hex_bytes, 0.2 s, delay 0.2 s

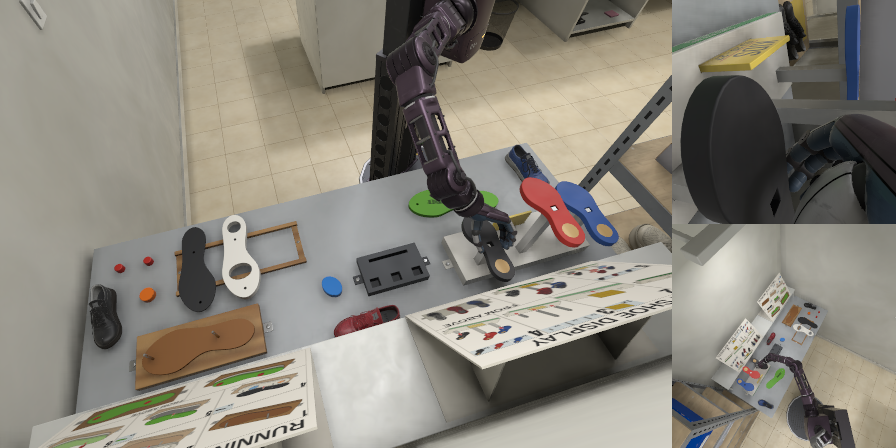R 326 723 395, 18 76 -62, 96 1 28, 40, tips 13 13 104, 18 67 105, 4 65 105, -10 60 102, -23 62 92. Base. Camera 1640, -4 84 54, 100 4 0

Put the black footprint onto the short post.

82A800831800800800AE9800800800800800800800800800800800800800800800800800800
